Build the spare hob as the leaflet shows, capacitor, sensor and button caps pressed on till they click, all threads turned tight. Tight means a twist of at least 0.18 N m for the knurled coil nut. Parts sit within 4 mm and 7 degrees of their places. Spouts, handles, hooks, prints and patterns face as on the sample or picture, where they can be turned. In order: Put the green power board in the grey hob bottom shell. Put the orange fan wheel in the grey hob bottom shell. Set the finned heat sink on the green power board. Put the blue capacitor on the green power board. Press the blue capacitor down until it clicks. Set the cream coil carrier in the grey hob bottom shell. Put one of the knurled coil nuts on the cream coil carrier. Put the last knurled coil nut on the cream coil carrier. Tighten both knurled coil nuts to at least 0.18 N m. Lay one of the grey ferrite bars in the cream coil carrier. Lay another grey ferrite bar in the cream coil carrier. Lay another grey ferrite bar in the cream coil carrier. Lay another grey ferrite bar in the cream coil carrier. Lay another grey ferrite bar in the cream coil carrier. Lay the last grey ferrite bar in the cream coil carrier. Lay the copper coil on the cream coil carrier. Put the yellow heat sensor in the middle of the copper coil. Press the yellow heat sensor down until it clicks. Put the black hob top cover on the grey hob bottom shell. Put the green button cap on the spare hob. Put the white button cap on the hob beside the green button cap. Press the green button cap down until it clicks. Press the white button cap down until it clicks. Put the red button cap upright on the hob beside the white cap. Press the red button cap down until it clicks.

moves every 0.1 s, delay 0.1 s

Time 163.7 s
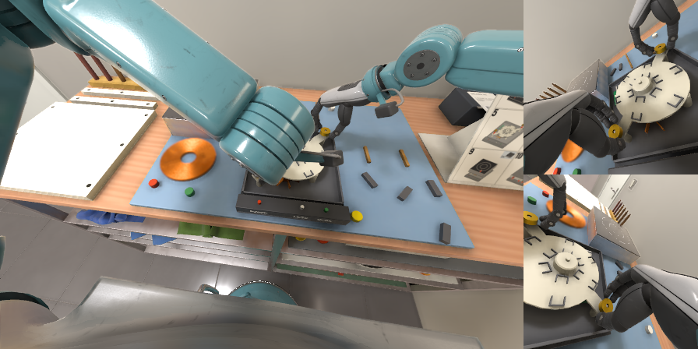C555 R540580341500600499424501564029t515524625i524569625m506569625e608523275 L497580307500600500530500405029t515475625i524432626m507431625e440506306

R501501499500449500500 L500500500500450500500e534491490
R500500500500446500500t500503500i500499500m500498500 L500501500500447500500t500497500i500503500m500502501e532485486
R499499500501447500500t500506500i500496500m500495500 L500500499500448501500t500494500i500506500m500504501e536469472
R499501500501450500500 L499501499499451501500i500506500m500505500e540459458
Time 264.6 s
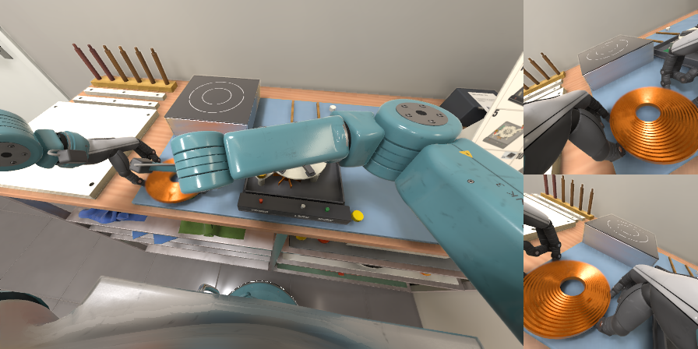C555 R463592310467594497515509598026t511518624i514574625m507544575e548547297 L428592315532594487488490401028t511483624i513422625m506456574e362543241

R492494500t509503500 L507493499t510496500i504509500
R493487501t510503500i504501501 L507486499t510495500
R495477505502499502500 L510478504502502498500t511495500i504510499
R499469513505499501500t511503500 L513472511505502497500t511494500
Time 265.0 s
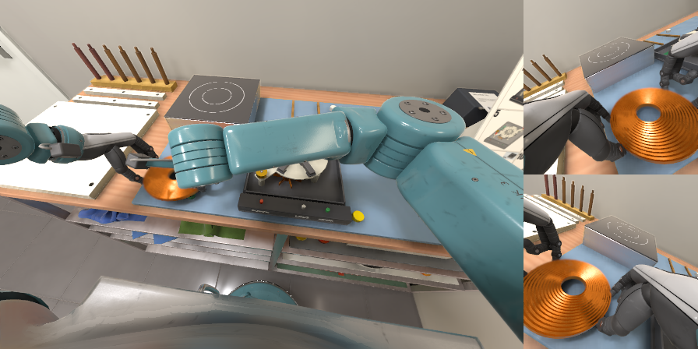C555 R464589310467594496515509598027t511518624i514578626m507544575e548546297 L428588315532594487488490401028t512483624i514423626m506457574e362543241

R504466518507499500500t512504500e507471502 L519470516507502497500i504511499
R510467520507499500500t513504500i504496500e513464501 L525471518507501497500t511493499
R519474516506498501500e523473500 L534477515506501497500t511492499i504511499
R528482511504498501500t514504500i503495500e533487500 L544484510504502497500i505511499
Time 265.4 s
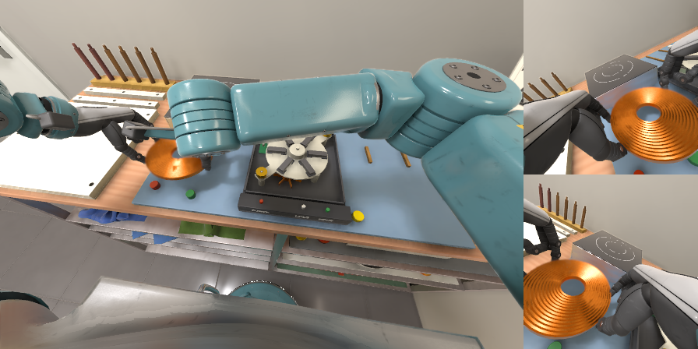C555 R470577318470595505515500599028t512519624i515578626m507544575e552535297 L434577323534594496488500401028t513483625i514424626m506457574e363540248

R534490506t514504500i503494500e537495498 L550492504502502497500t512491499
R536495503501499502500t515505499i503493499 L552497501t512490499i504512498
R536497501 L553499498
R537498500i503493499 L554500498t512489499e523480549
